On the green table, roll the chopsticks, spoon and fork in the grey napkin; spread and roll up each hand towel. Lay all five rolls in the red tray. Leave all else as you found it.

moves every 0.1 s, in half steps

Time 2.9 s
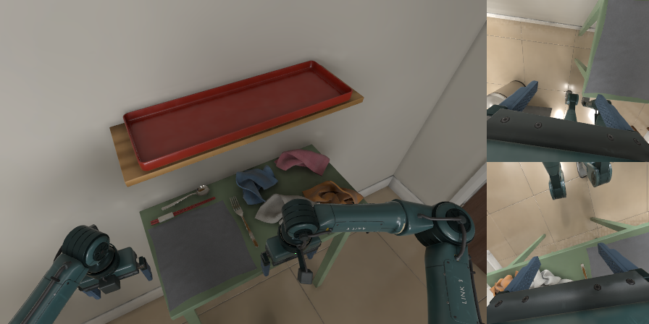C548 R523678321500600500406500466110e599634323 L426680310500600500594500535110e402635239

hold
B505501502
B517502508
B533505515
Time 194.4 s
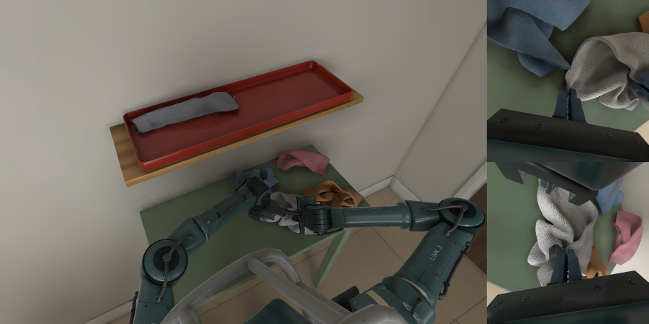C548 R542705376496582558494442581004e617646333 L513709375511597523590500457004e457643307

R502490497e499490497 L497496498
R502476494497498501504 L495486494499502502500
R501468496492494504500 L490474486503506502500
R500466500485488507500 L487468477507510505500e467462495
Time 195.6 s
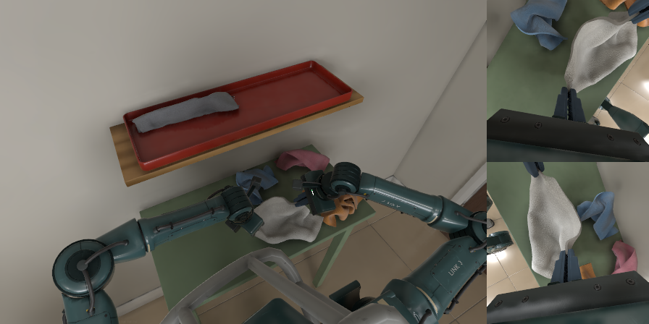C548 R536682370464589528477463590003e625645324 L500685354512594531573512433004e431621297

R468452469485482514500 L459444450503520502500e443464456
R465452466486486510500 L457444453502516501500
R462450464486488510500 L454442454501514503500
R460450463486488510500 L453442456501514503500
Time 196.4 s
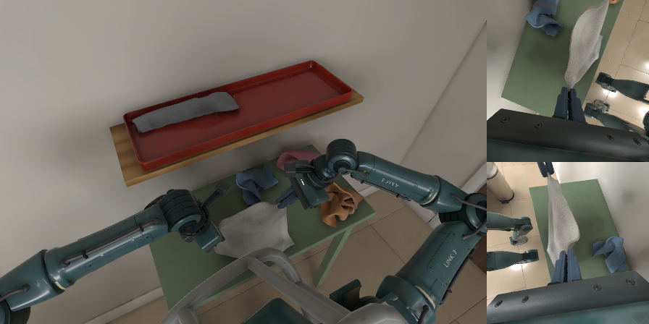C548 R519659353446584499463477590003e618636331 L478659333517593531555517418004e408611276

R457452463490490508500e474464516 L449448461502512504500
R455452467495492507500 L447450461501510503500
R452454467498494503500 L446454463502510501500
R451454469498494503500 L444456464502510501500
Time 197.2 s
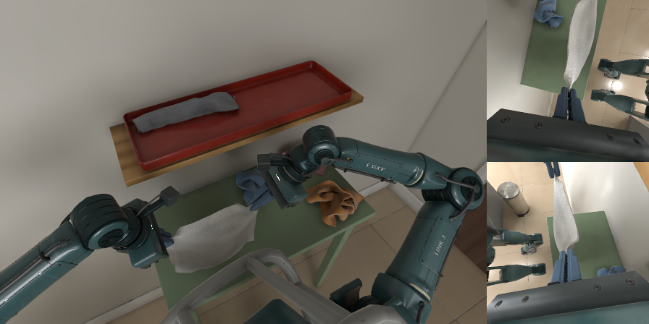C548 R501641340441580490457479588003e605622338 L458641320519593532544521413004e394613255

hold
hold
hold
hold
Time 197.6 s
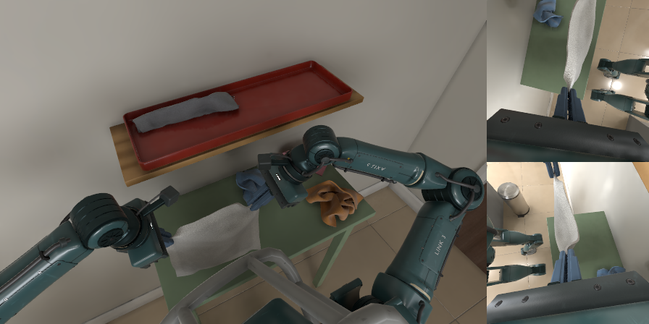C548 R501641341441580490457479588003e605623338 L458641320519593532544521412004e394613255

hold
hold
hold
hold
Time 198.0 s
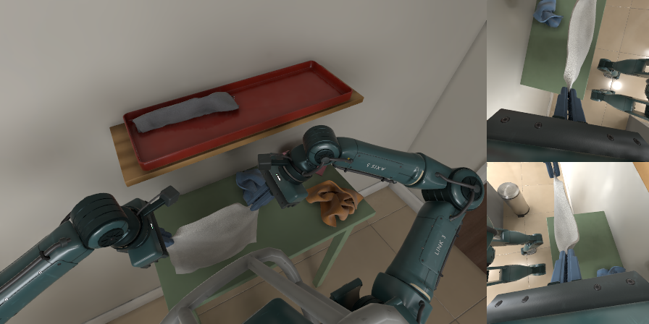C548 R501642341441580490457479588003e605623338 L458641320519593532544521412004e394613255

hold
hold
hold
hold
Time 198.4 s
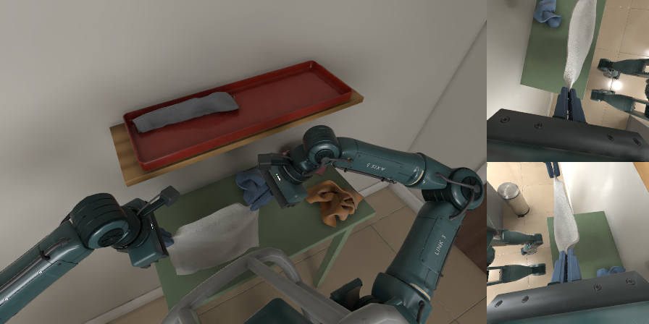C548 R501642341441580490457479588003e605623338 L458641320519593532544521412004e394613255

hold
hold
hold
hold
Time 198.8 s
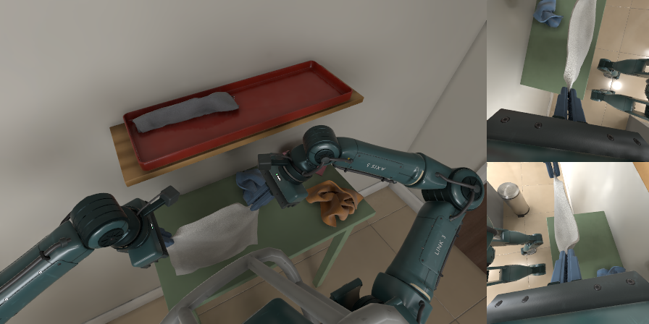C548 R501642341441580490457479588003e605623338 L458641320519593532544521412004e394613255

hold
hold
hold
hold
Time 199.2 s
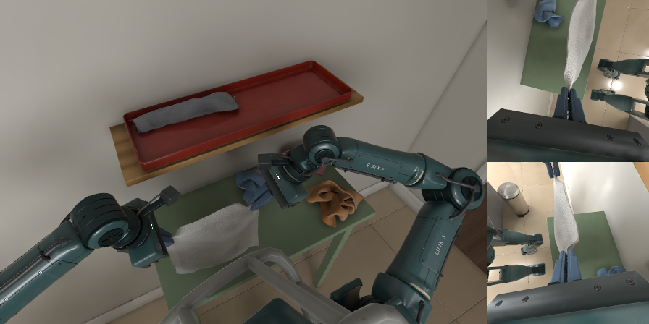C548 R501642341441580490457479588003e605623338 L458641320519593532544521412004e394613255

hold
hold
hold
hold
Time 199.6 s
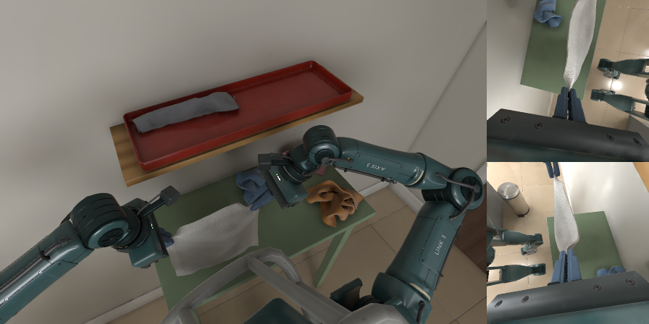C548 R501642341441580490457479588003e605623338 L458641320519593532544521412004e394613255

hold
hold
hold
hold
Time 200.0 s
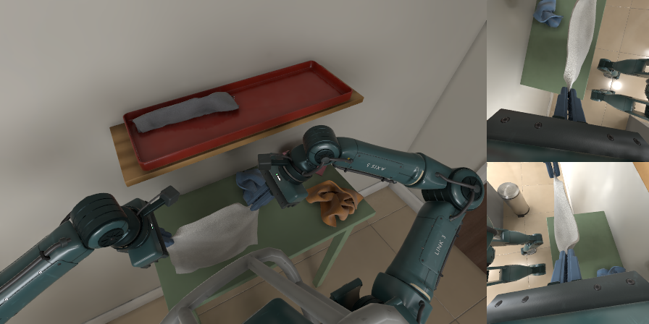C548 R501642341441580490457479588003e605623338 L458641320519593532544521412004e394613255

hold
hold
hold
hold
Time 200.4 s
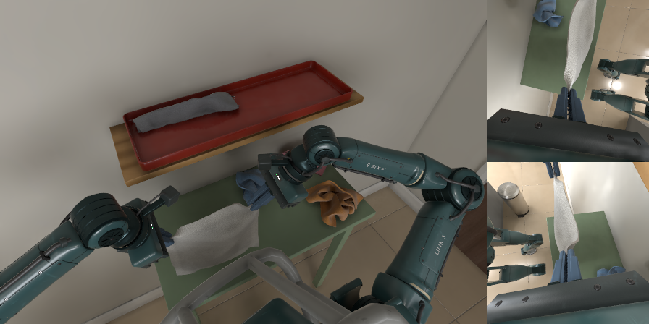C548 R501642341441580490457479588003e605623338 L458641320519593532544521412004e394613255

hold
hold
hold
hold
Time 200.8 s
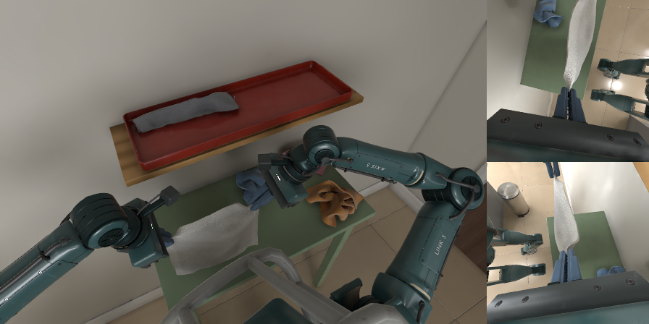C548 R501642341441580490457479588003e605623338 L458641320519593532544521412004e394613255

hold
hold
hold
R506510487 L501512484499500502500
R513522475 L501524470498500503500e494500481
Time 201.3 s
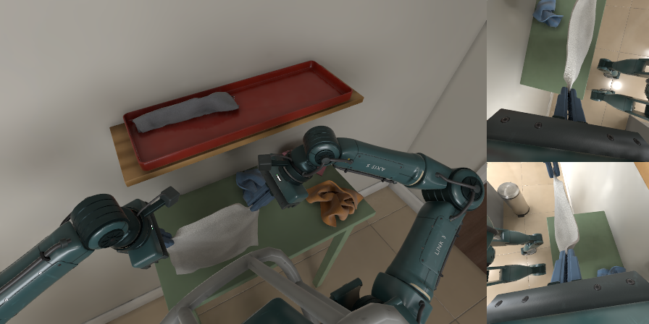C548 R502642340441580490457479588003e605623337 L458642319519593532544521412004e393613254

R515528471 L504530466497500505500
R511528476 L503530471497500505500
R509530484 L501532481501500503500
R504532491502500501500e513508492 L498534489503500502500
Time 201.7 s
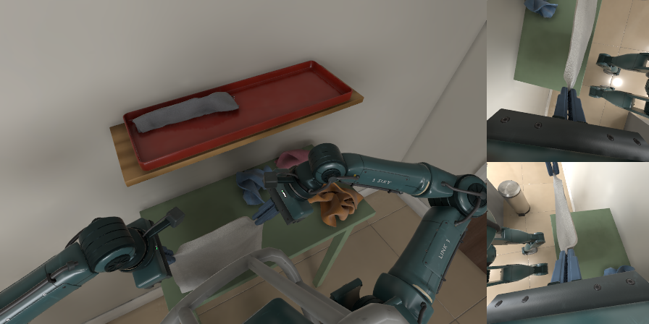C548 R504648335441580490457479588003e609626336 L459649312516594531543521413004e392614251

R500534500504500501500 L497534498503502502500
R496534509506500502500 L494534508505500503500
R490536518508500503500 L490536518507500505500
R489538524509500504500 L489538524509500504500
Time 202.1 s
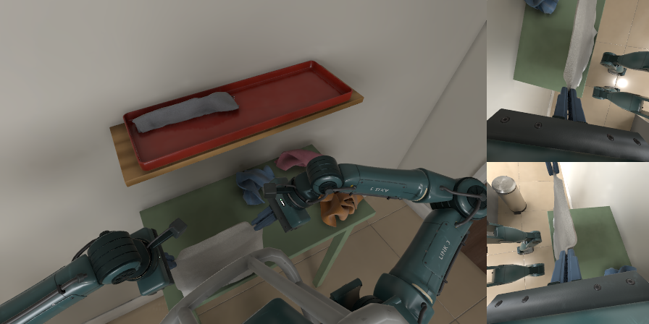C548 R503656336440579494458474587003e610628335 L458657314514593534543526413004e390617251

R487538530512500503500 L484538530511500505500
R483536535512500503500 L483538535513500506500e497512505
R481536538512500503500 L482538536512502508500e497510505
R481538538512500503500 L481538538510502507500
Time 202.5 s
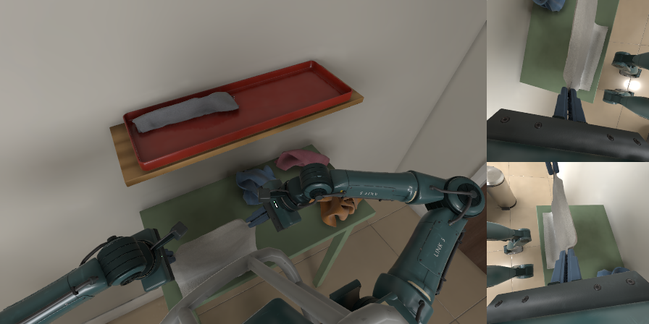C548 R500664343437578501458466584003e609631337 L454665321510590542541534416004e389621252

R481538538511500502500 L478536539509500504500
R483536539509502501500 L480536537508500503500
R483536539507502500500 L480538537507500505500
R481538538508502498500e480498515 L481538538505500503500
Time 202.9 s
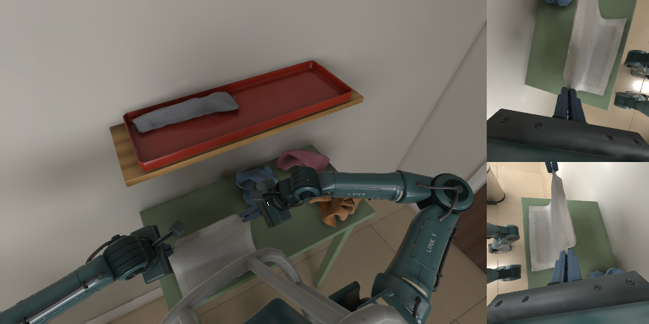C548 R496671351437577506459460582003e606633340 L450672328508588546540539417004e388625255

R480538540508502498500e477496516 L480538540506500502500
R482536541508502498500 L480536540506500502500
R482536541507504500500 L480538540507500505500
R482538541506504499500 L480538540
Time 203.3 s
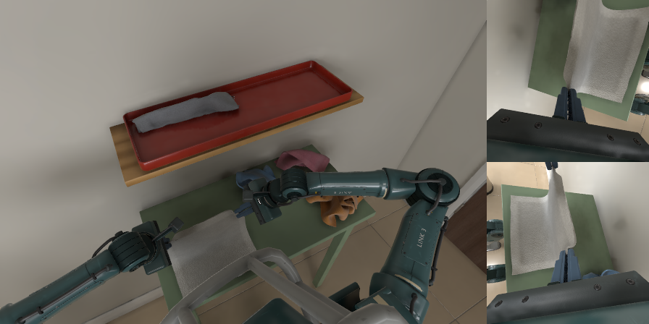C548 R491681360438577511460456581003e601633344 L446681338506586550539544419004e388630258

R481540542505502496500 L478540539
R479540544503502495500 L477540540e505518521
R479540544502504494500 L478540543498498499500e505516521
R479540544500504493500 L477540545e507518524
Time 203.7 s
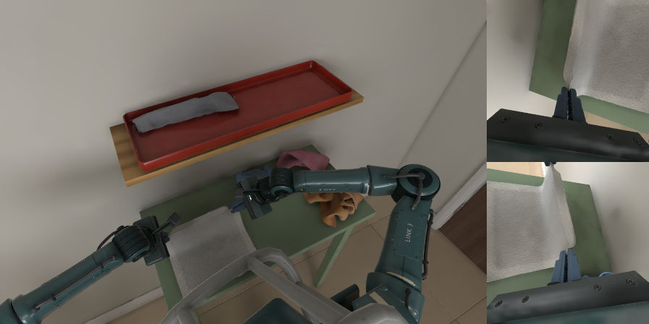C548 R487690370441579514460456580003e593634349 L441690347506586550540544419004e389634263

R479540544500502493500 L477540545498500499500e509520526
R479538544499502494500 L478540543498500499500
R479538544499504494500 L478538543497500498500
R479534544497504493500 L477536540494500498500
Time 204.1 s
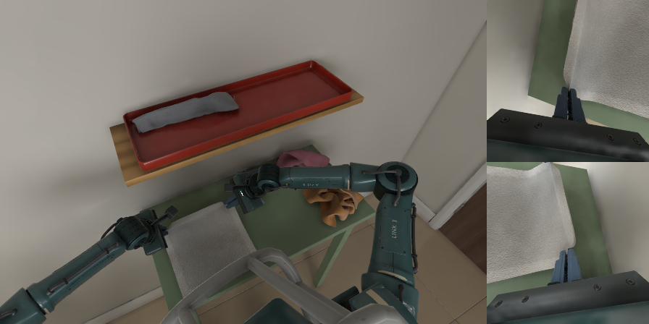C548 R483697378444582514460458582003e585637353 L437698356507587548540542419004e391639269

R482532541497502493500 L478532539494500498500
R484528538497502493500e460508512 L481528535495500497500
R487524533496502495500e467508509 L484522530497500498500
R489520526496500495500e474510506 L486520524496500499500
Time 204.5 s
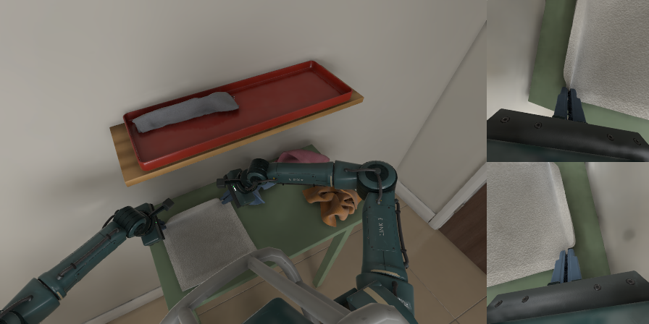C548 R479704386448585513459462583003e576639355 L433704364510589544541537417004e394643274

R493516522497500498500e479512505 L489516519496500499500
R493512517497500498500 L491512516497500498500
R496506509 L494506508
hold
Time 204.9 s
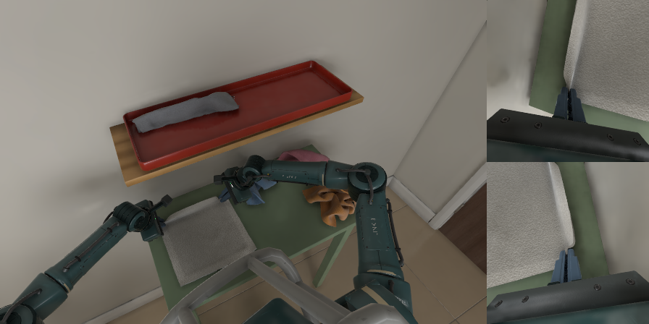C548 R477707390450586510458466584003e572642356 L431708368511590542541534416004e396645277

hold
hold
R502500511490502493511 L494500505488498497510
R505498521481502485517 L489496509477498494516
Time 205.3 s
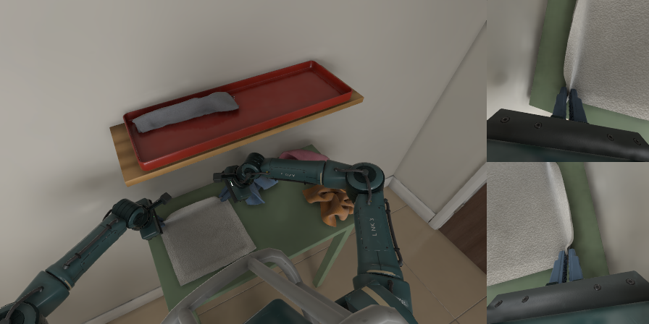C548 R477707392453588507458471586011e571642357 L430707369512592537543529414011e397645278

R507492522480502479500 L490492510473498496500
R504484515486502478517 L494486508475498497517
R498472506491504474500 L503474507476498500500
R492466497493504471500 L511468505476498503500
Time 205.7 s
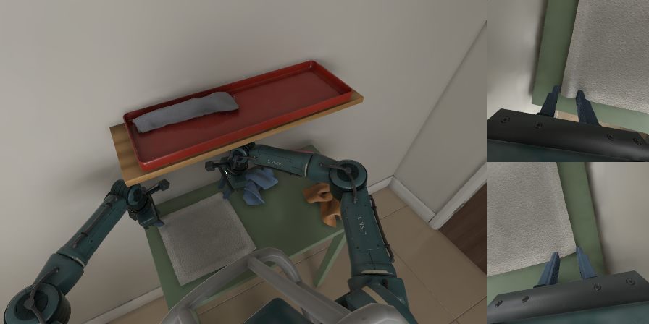C548 R477703395469595498456488589032e561640357 L430703371513597519544512411032e404644286

R483476486498502472500 L523474509482498505500
R476492481503502475500 L533488513488500507500
R473502479504502476500 L537498513488500507500
R474500482502502479500 L534498511490498508500e548492533
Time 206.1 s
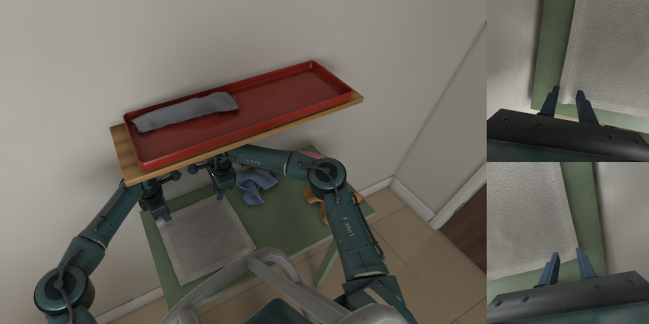C548 R473701391485599499456495590032e547636355 L436701373509599510544505410032e414642294

R482500488502500487500 L522500507494498505500e532490520
Le512496508
hold
hold
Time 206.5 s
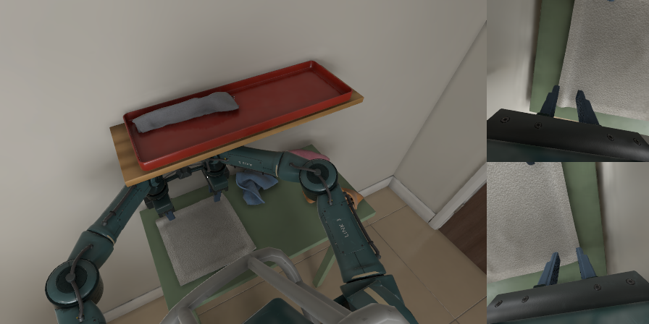C548 R471701389491600500456496590032e542635354 L438701373506600507545504411032e418641296

hold
hold
R499514504497500501500 L499512502498500499500
R497528508496500499500 L499526502497500498500
R496536509495500497500 L499534502494502498500
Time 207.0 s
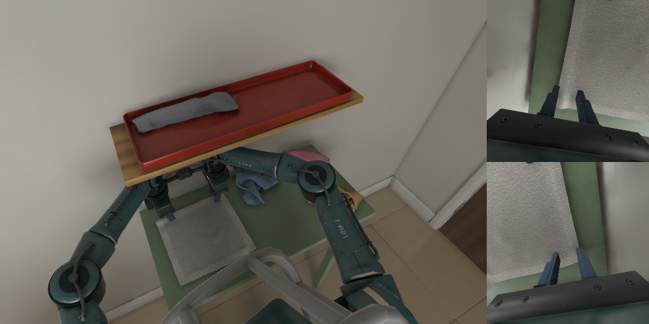C548 R471704390491600498456498590032e541638354 L438704374507600506545502411032e419643297

R494532508495500497500 L499530502
R497524505 L501522503498500499500
R499518502 L499518502
R500514500 L500514500
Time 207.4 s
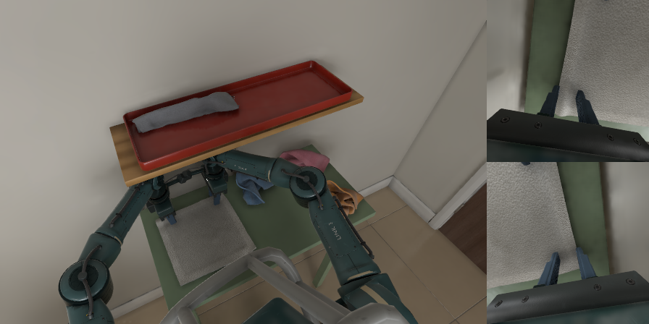C548 R470709391493600496456501590032e537642354 L438709374508600504544500410032e420647298

R500514500 L500510500
L500508500
hold
hold
R500508500500500500495 L500508500500500500495
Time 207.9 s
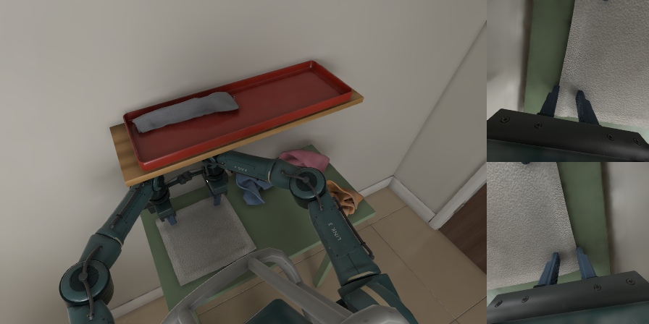C548 R470710391493600496456500590032e537642354 L438709374508600504544500410032e420647298

hold
R500508500500500500495 L500508500498500499495
R502508501500500500495 L500508500498500499495
L500508500500500500495
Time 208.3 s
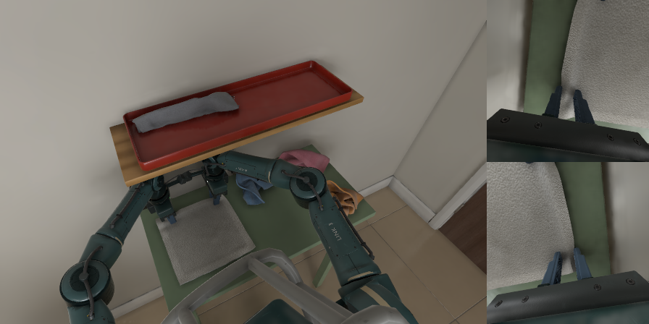C548 R470710391492600496456500590023e537642354 L438709374508600504544500410023e421647298

R502508501500500500495 L500508500500500500495
L500508500499500502495
R501508503498500499495 L500508500499500502495
L498508499500500500495
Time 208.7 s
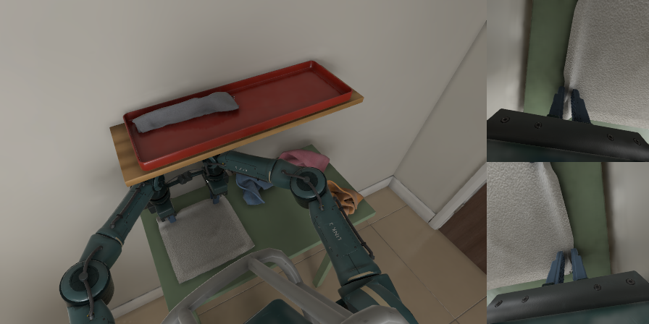C548 R470710391492600496456500590014e537642354 L438709374508600504544500410014e421647298

R500508500500500500496 L497508501498500499495
hold
R502508501500500500497 L500508500500500500497
hold
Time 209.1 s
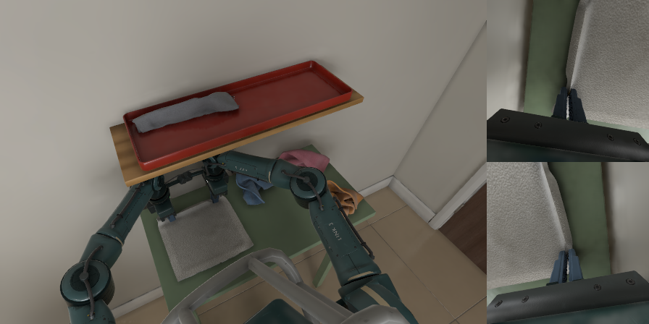C548 R470710391492600496456500590006e537642354 L438709374508600504544500410006e421647298

R500508500500500500497
hold
L498508499497500501497
hold
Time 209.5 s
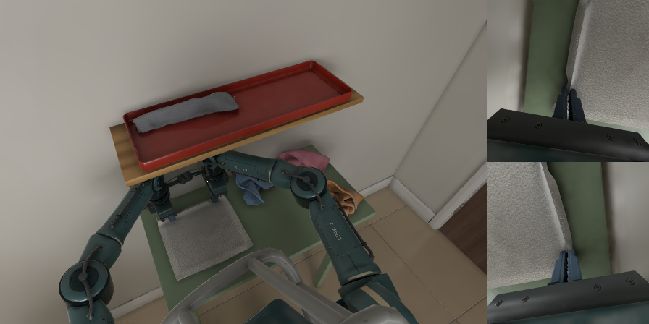C548 R470710391492600496456500590003e537642354 L438709374508600504544500410004e421647298

L498508499500500500500
R501508503498500499504 L498508499500500500504
hold
hold
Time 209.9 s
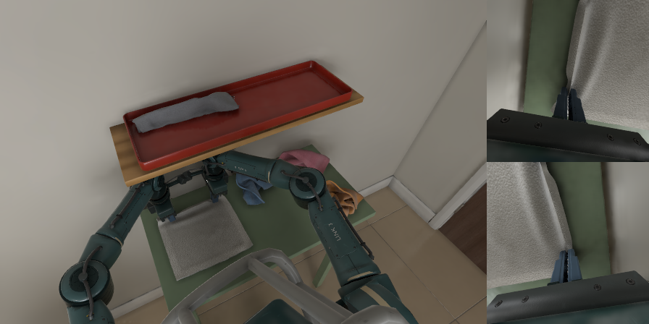C548 R470710391492600495456501590004e537643354 L438709374508600504544500410004e420647298

hold
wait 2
R502498497508500503500 L499498497505500503500
R506486492514500505500 L502488494511500505500
R508480488519500508500 L505480489516500509500
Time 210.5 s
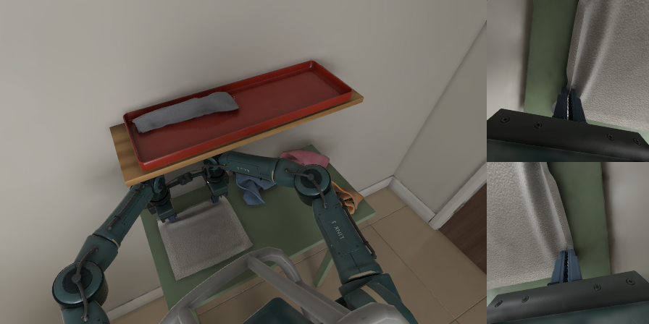C548 R470709391491600500456496590004e541640355 L439708373506599508544504410004e417646296

R506476487521500512500 L505478486521500512500e460464470
R509478484523500513500e549456499 L507480483524500511500e459460467
R509480480524500511500 L508480481524500511500
R511482476525500513500 L510482478525500513500
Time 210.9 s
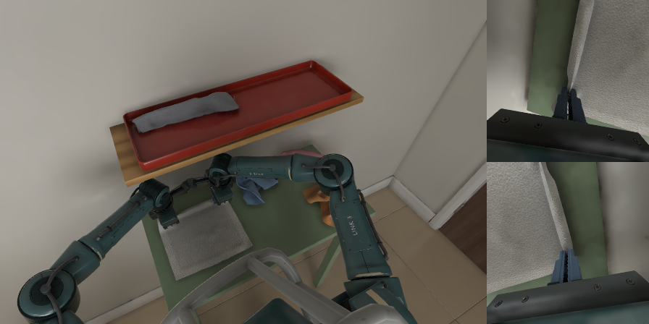C548 R472704387482597517457477587004e551631355 L440704370498597524543523413004e409638289

R511486476527500514500 L513486477527500514500
R513490475528500512500 L513490475527500514500
R514492473528500512500 L514492473527500514500
R513496470525500513500 L515496471525500513500
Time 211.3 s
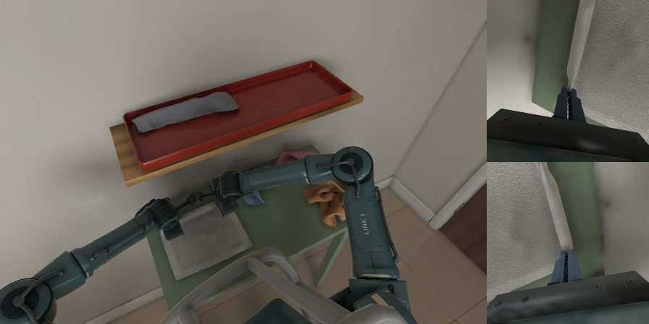C548 R475702382473589537460455580004e559623353 L443701364488589544540545420004e404633283

R513500470521500512500e524496500 L516498472522502510500
R514504473519500511500e525516505 L514502473519500511500
R514504473519500511500e523520506 L514506473519500511500
R514504473520500509500 L514506473519500511500
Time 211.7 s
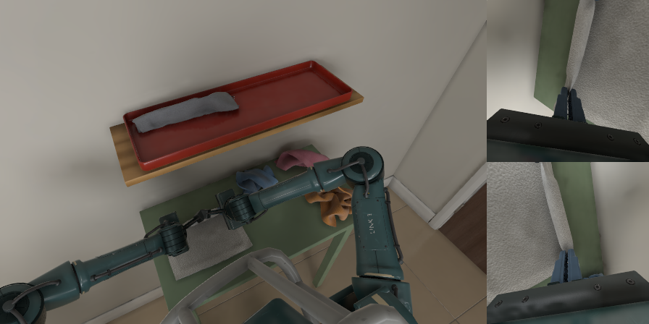C548 R478702376467581548464442573004e565625353 L445702359482581555536558427004e402631281

R511504476519500508500 L513504475518500510500
R507504486511500505500 L509502484511500505500e502498501
hold
hold
